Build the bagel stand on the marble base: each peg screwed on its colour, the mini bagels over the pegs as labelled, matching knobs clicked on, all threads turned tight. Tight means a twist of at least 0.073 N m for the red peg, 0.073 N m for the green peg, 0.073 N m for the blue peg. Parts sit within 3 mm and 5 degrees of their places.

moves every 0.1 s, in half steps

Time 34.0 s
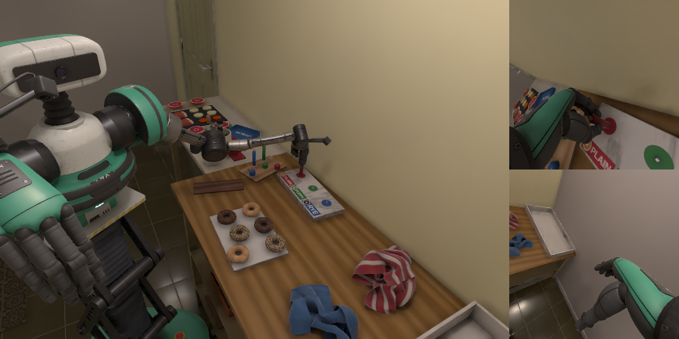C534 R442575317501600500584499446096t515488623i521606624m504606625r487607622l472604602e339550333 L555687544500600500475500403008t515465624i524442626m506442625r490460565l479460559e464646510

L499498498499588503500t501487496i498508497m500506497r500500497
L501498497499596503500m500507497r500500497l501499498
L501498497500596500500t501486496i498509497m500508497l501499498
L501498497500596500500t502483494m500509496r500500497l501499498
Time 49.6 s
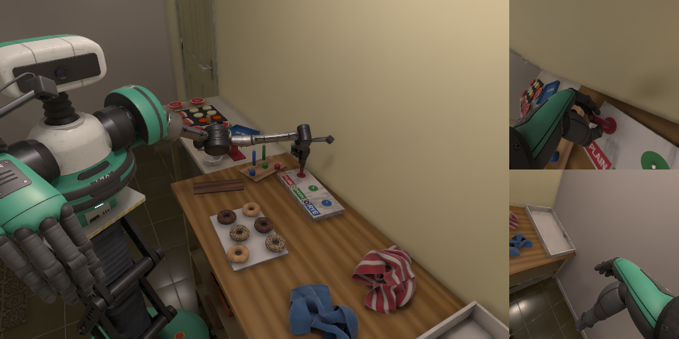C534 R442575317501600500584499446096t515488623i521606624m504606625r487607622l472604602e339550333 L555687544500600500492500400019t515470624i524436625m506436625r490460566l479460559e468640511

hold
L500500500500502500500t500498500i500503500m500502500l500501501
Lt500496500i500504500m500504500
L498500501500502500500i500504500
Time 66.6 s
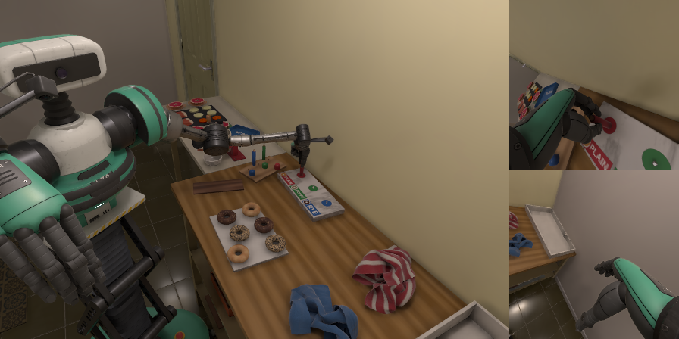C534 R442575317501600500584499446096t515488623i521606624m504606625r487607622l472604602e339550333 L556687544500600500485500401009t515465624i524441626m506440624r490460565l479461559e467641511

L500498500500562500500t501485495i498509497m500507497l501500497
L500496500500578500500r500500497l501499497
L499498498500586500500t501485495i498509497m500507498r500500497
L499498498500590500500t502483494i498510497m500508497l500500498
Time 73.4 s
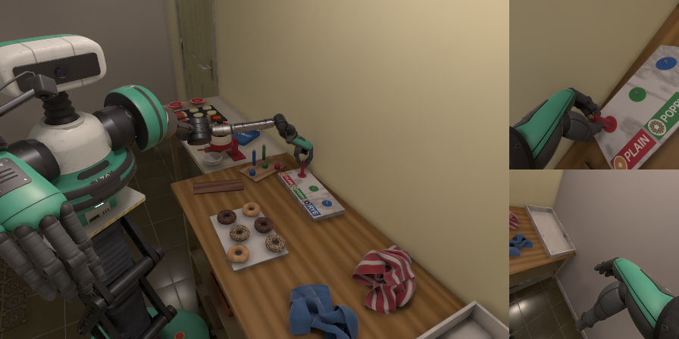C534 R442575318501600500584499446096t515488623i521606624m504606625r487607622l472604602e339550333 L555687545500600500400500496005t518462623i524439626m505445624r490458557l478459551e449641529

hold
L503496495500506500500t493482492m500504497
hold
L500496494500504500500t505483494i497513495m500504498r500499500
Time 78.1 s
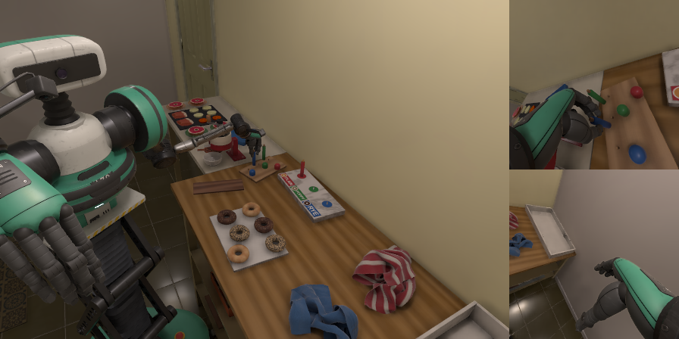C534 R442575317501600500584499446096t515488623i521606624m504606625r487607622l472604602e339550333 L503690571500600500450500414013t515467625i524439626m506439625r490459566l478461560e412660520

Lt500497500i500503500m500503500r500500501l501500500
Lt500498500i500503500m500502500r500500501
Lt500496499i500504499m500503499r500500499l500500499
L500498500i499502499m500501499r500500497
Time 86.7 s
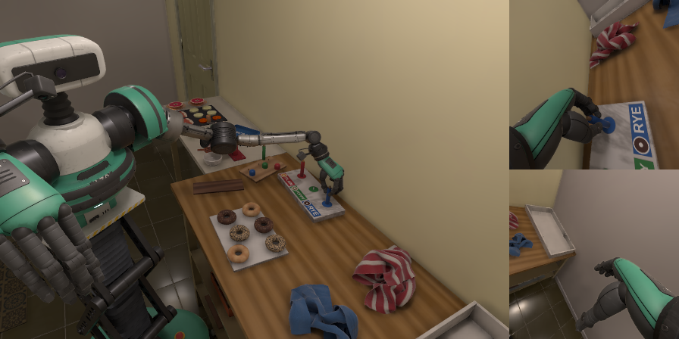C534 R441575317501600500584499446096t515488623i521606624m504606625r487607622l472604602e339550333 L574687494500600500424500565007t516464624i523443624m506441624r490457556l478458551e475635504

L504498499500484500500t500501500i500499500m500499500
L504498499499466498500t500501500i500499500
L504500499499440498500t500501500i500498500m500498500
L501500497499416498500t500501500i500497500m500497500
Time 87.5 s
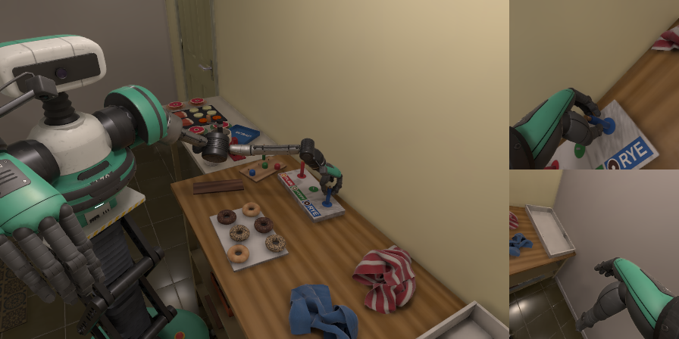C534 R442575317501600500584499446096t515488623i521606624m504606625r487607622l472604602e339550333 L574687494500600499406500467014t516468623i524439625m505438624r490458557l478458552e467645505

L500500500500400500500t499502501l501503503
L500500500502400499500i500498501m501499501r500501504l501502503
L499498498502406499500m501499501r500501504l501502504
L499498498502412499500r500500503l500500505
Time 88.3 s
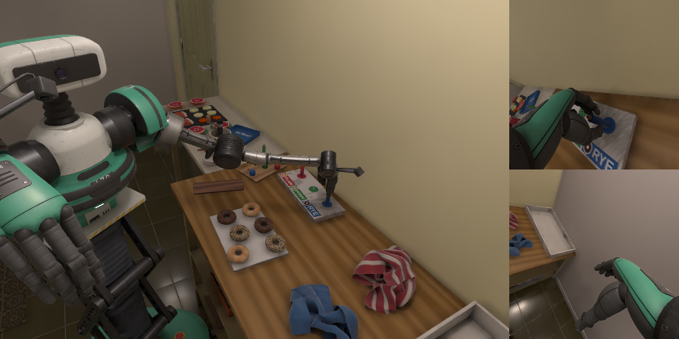C534 R442575317501600500584499446096t515488623i521606624m504606625r487607622l472604602e339550333 L574687493500600500468500405019t515470624i524436625m506436625r490460566l478461559e481635482

hold
hold
L500498500t500496500i500504500m500503500
L499496503500502500500t500495500i500505500m500505500
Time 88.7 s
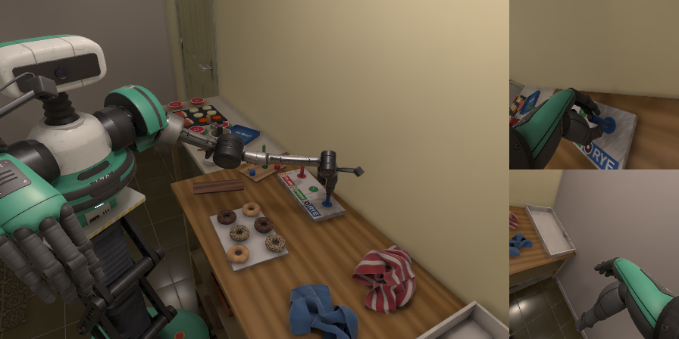C534 R442575317501600500584499446096t515488623i521606624m504606625r487607622l472604602e339550333 L574687493500600500468500405018t515470624i524437625m506437625r490460566l479461560e481635482

Lt500495500i500505500m500505500
L499500503500506500500t500495500i500505500m500505500
L500500500500528500500t500496499i499502499m500502499
L499500498500554500500t501489496i499505498m500504497r500500498l500500498
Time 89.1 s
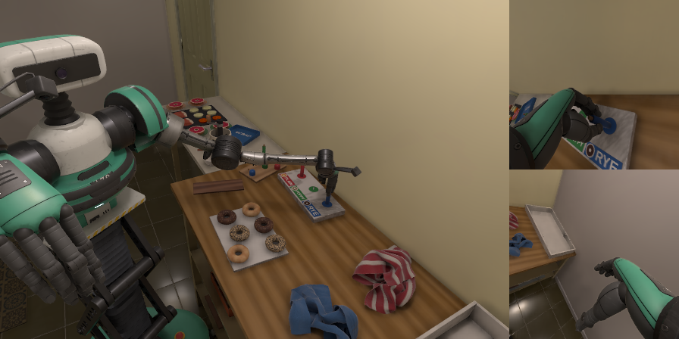C534 R442575317501600500584499446096t515488623i521606624m504606625r487607622l472604602e339550333 L574687494500600500460500409010t515466625i524441626m506441626r490460566l479461560e479638485

L499500498501576502500t502482493i498508496m499508495r500500497
L500498500501588502500i498509496l501500497
L502496499500592500500t501483493i498510496m500509496r500500497
L502496499500592500500r500500497l501499498
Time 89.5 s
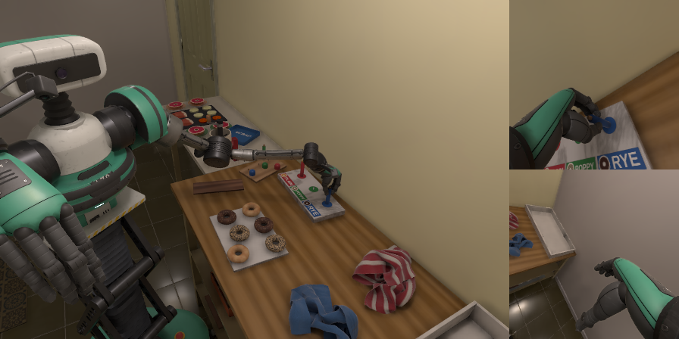C534 R442575318501600500584499446096t515488623i521606624m504606625r487607622l472604602e339550333 L574687494499600501411500455007t516464624i523441625m506442625r490460563l479461556e470646499

L502496499498594501500i499510497l500500498
L502496499498594501500r500500497l500500498
L502498499500592500500
L502498499500592500500t501482493i498508497r500499497l500499498
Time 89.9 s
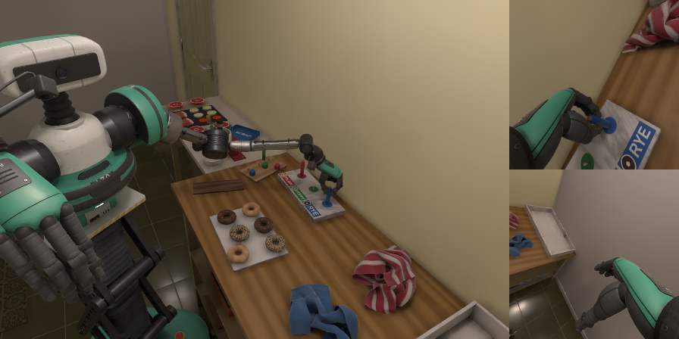C534 R442575318501600500584499446096t515488623i521606624m504606625r487607622l472604602e339550333 L574687494500600501402499520007t516465624i524443625m507442624r490460560l479460554e467643508

L502498499501592502500
L502500499501586502500
L501498497498556501500m499507497r500499498l500499498
hold
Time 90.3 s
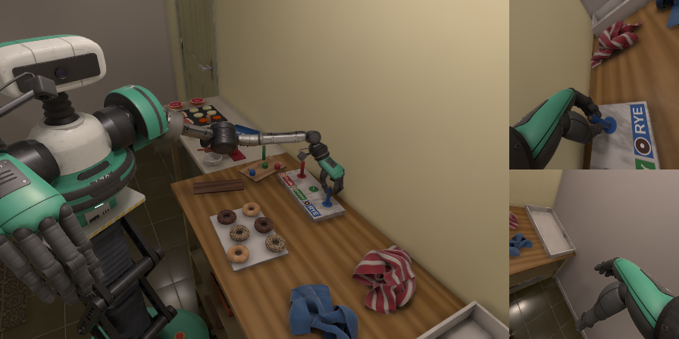C534 R442575317501600500584499446096t515488623i521606624m504606625r487607622l472604602e339550333 L574687494500600500423500564007t516465624i524443625m507443624r490459558l479459553e475635504

hold
Lt500481493r499499499
Lt500485495i499506498m500505498
Lt500495498i499502499m500502499r500499500
L501498497501496502500t500501500i500499500m500499500r501501500
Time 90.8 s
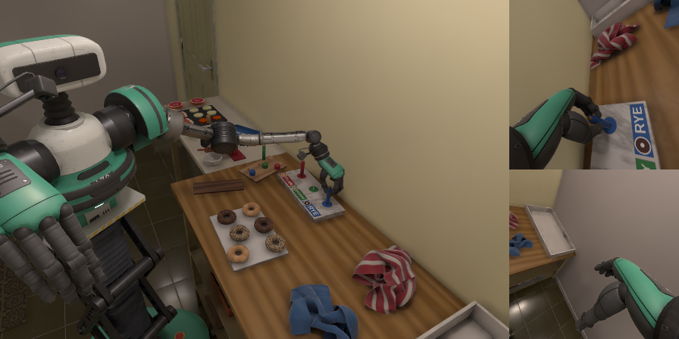C534 R442575317501600500584499446096t515488623i521606624m504606625r487607622l472604602e339550333 L575687494500600500424500565009t516466624i524442625m506443625r490458556l478459551e475634504

L499498498500484500500t500501500i500499500
L499500498500466500500t500501500i500498500m500498500
L497500499500438500500t500501500i500497500m500497500
L497500499500416500500m500497500
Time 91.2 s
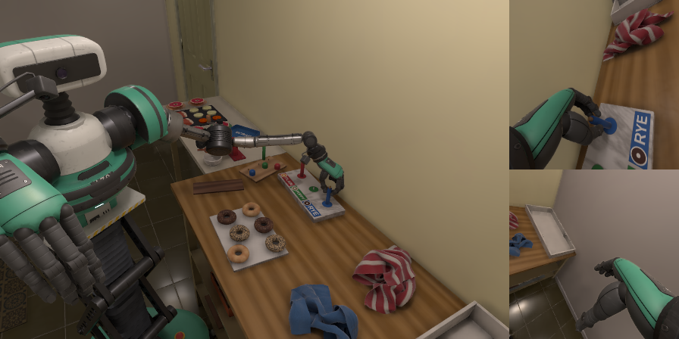C534 R442575317501600500584499446096t515488623i521606624m504606625r487607622l472604602e339550333 L574687494500600500407500536014t516469624i524440625m506440624r491459556l478459551e470639508

L499500496499404498500t500501499
L499500496499402498500t500501500i500498500m500498500r499500503l500501502
L499500498499400498500t499501500i500498500m500498500r499501503l500501503
L500500500500400500500m500498501r499501507l500501503
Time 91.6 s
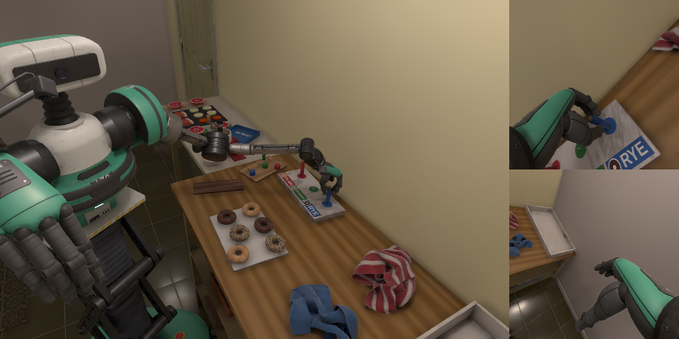C534 R442575317501600500584499446096t515488623i521606624m504606625r487607622l472604602e339550333 L574687494500600500406500467017t516470624i524438625m506438625r490460559l478460553e467644506

L500500500500398500500l501501505
L499500498500400500500i500499500
L499500498500404500500m500499500r500500502l501501504
L497500499501410502500r500500502l500500502
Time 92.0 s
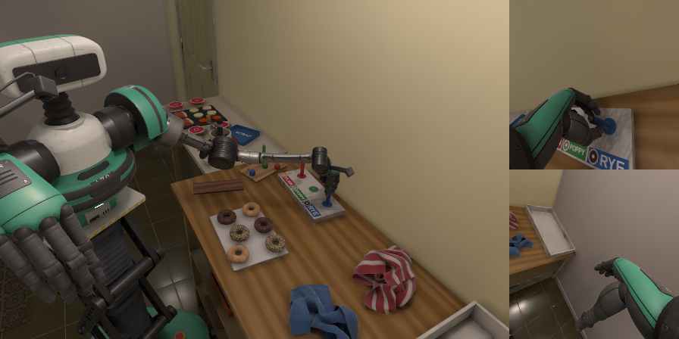C534 R442575317501600500584499446096t515488623i521606624m504606625r487607622l472604602e339550333 L575687494501600499443500418019t515470624i524437625m506437625r490460564l479461558e475642491

L497500499501438502500l500500502
L497498499503472501500
Lr500499501
hold
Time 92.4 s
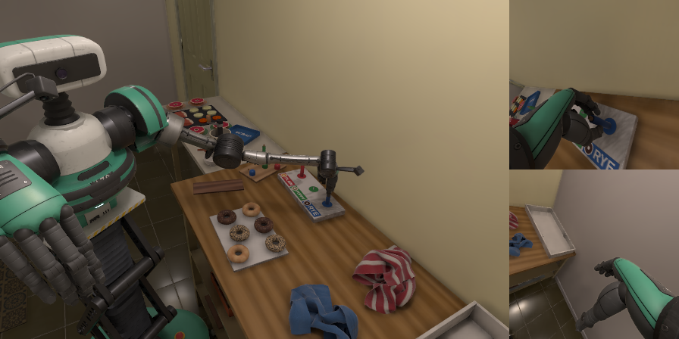C534 R442575317501600500584499446096t515488623i521606624m504606625r487607622l472604602e339550333 L574687494501600500468500405019t515470624i524436625m506436625r490460566l479461560e481635482

hold
hold
L499500498t500497500i500502500m500504500
Lt500496500i500503500m500505500
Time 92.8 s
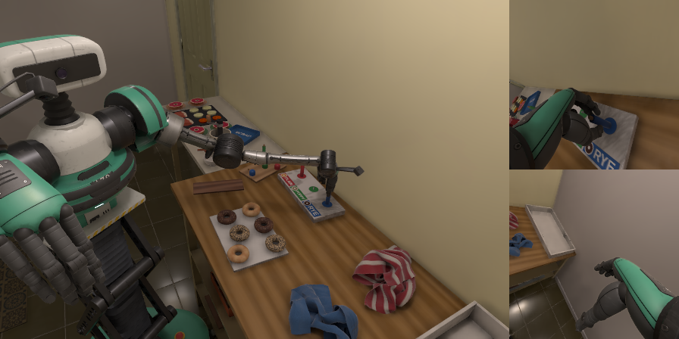C534 R442575317501600500584499446096t515488623i521606624m504606625r487607622l472604602e339550333 L574687494500600500468500405017t515469624i524437625m506438625r490460566l479461560e481635482

L497500499500502500500t500496500m500505500
L498500501500508500500t500496501i500503501m500505500
L500500500500530500500t500497500i500504500m500500499
L502500499501554502500t500498499i499501500m500502499
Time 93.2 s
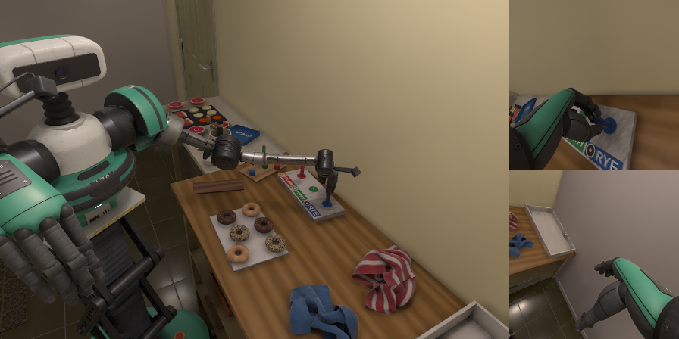C534 R442575317501600500584499446096t515488623i521606624m504606625r487607622l472604602e339550333 L574687494500600500454500411010t515466625i524440626m506441625r490460566l479461560e479638485

L500500500499574503500t501492497i499503499m500504498r500500498l500500498
L500498500498586501500t501488495i498504498m500508497r500500497l501500497
L500498500500592500500i499505498m500507497e457518580
L501498497500594500500r500500497l501499497
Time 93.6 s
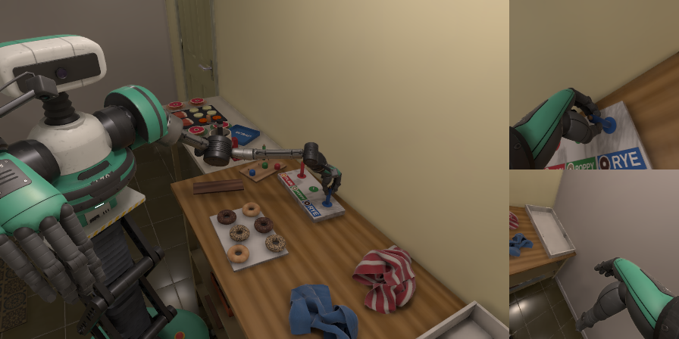C534 R442575318501600500584499446096t515488623i521606624m504606625r487607622l472604602e339550333 L574687494499600501411500455008t516464623i523440625m506442625r490460563l479461557e470645500

L501498497500594500500r500500497
L501498497498592501500t500487496i499505498m500507497l500500498
L501498497498592501500t500485495i499506498m500508497r500500497l500500498
L501498497501592502500t500483494m500508496l500500498
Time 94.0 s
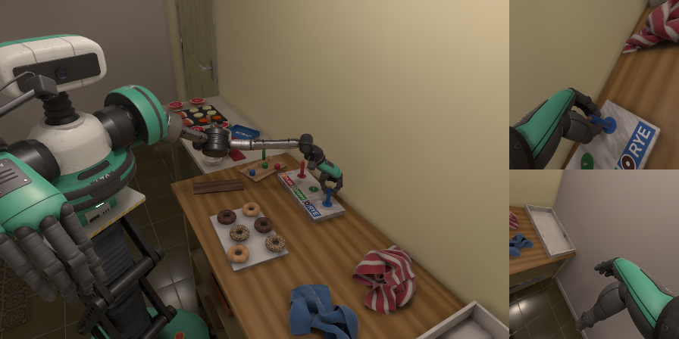C534 R442575318501600500584499446096t515488623i521606624m504606625r487607622l472604602e339550333 L574687494500600500402500520008t516465624i523441624m506442625r490460560l479460554e467642509

L502500499501592502500r500499497l500499498
L502500499501588502500r500499497l500499498
L499500498498556501500l500499498
L499500496498522501500
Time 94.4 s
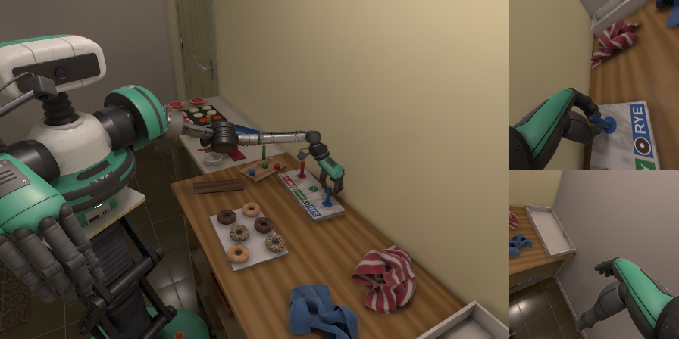C534 R442575317501600500584499446096t515488623i521606624m504606625r487607622l472604602e339550333 L574687494500600500424500565008t516465624i523442625m506443625r490459557l478459552e475634505

Lm499507497r500499499
hold
Lt500487496i499504499m500506498
Lt500496499i500501500m500502500
L501500497500496500500t500501500i500499500m501500500r500501500
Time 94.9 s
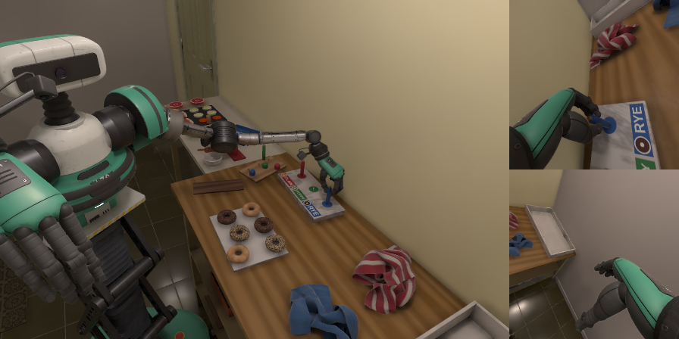C534 R442575317501600500584499446096t515488623i521606624m504606625r487607622l472604602e339550333 L574687494500600500424500565009t516465624i523441625m506442625r490458556l478459551e475634505

L501500497500484500500t500501500m500498500
L499500498500466500500t500501500i500498500
L497500499500440500500t500501500i500497500m500497500
L497500497500418500500i500499500
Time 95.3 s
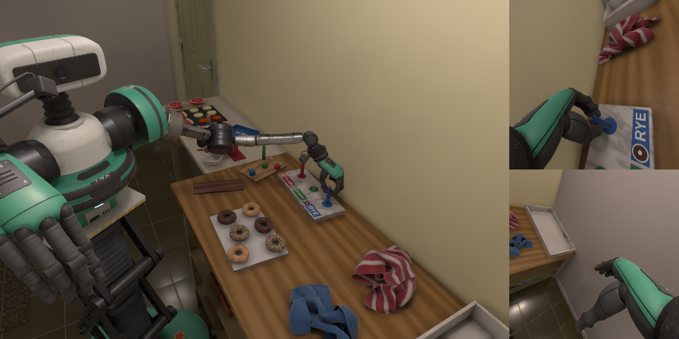C534 R442575317501600500584499446096t515488623i521606624m504606625r487607622l472604602e339550333 L575687494500600500410500545014t516468624i524439625m506440625r490459556l478459551e470638509

L499498496500406500500t501500499
L499498496499402498500t500501500i500499500m500497500r500500503l500501502
L499500498499400498500l501502502
L500502500499400498500r500500503
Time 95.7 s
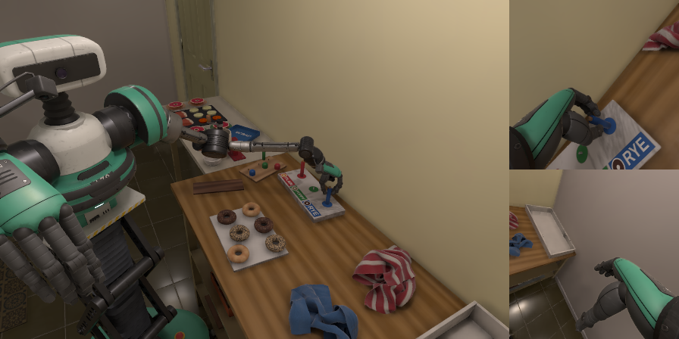C534 R442575317501600500584499446096t515488623i521606624m504606625r487607622l472604602e339550333 L574687494500600500403500477017t516469624i523438625m506437625r490459559l478460553e467643508

L500500500500400500500r500500503l501501502
L500500500500400500500i500499500r500500504l500501502
L498500501500402500500t499500500i500499501l500500504
L497500499500406500500r499499503
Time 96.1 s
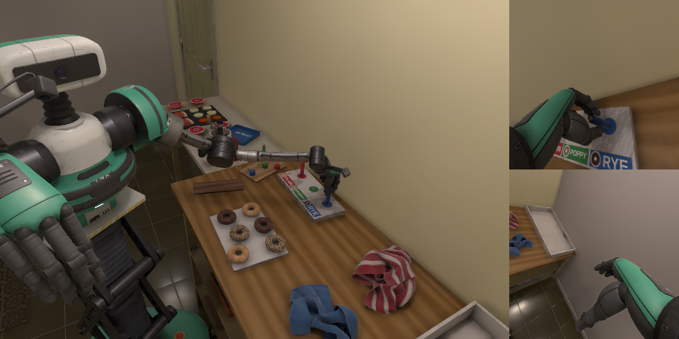C534 R442575317501600500584499446096t515488623i521606624m504606625r487607622l472604602e339550333 L574687494501600499442500419018t516470624i524437625m506437625r490459563l479461555e475642492

L497500497501434502500r500500502l500500503
L497498497r500500502
Ll500500502
L498500501501498502500r500501501
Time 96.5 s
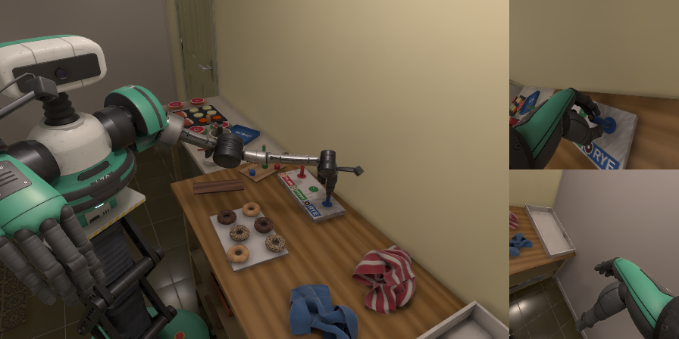C534 R442575317501600500584499446096t515488623i521606624m504606625r487607622l472604602e339550333 L574687494500600500467500405018t515470624i524437626m506437625r490459565l479461559e480635483

Li500499500
L500500500500500500500
hold
hold
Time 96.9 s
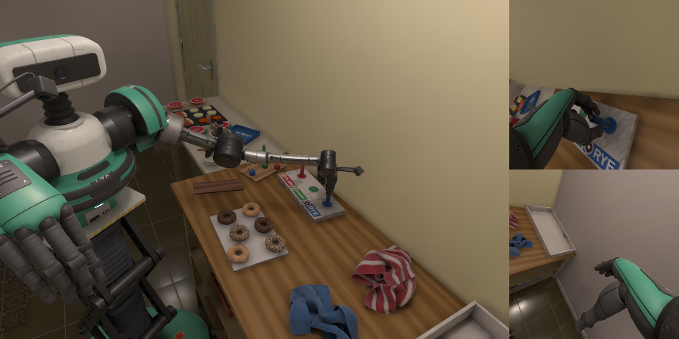C534 R442575317501600500584499446096t515488623i521606624m504606625r487607622l472604602e339550333 L574687494500600500468500405019t515470624i524436626m506437625r490460566l478461559e481635483

Lt500499500i500502500
L500498500500502500500t500495500i500506500m500504500
hold
L500500500500508500500t500495500i500506499m500504500
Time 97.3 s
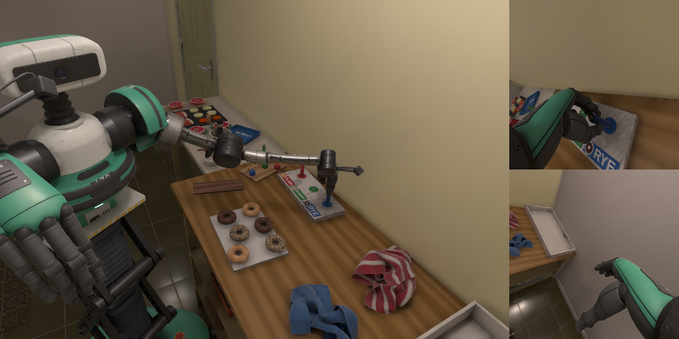C534 R442575317501600500584499446096t515488623i521606624m504606625r487607622l472604602e339550333 L574687494500600500467500406011t515466624i524440626m506440625r490460566l478461559e481635483

L500500500500530500500t500499500i500502499m499500500
L500500500501554502500t501494498i499505498m500502499r500500499l500500499
L500500500501574502500t501487495i498507497m500505497r500500497l501500497
L500498500500586500500t502482493i498509497m500508496
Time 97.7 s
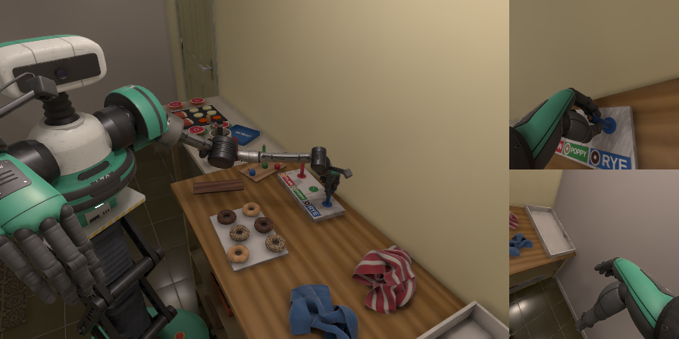C534 R442575317501600500584499446096t515488623i521606624m504606625r487607622l472604602e339550333 L574687494499600500431500428008t516464624i523442625m506440625r490460564l479461558e475642492

L500498500500592500500i498509497m500508496r500500497
L500498500500594500500t501483494i499510497r500500497l501500498
L502498499498594501500l501500498
L502498499498592501500i498509497m499508497r500500497l500500498
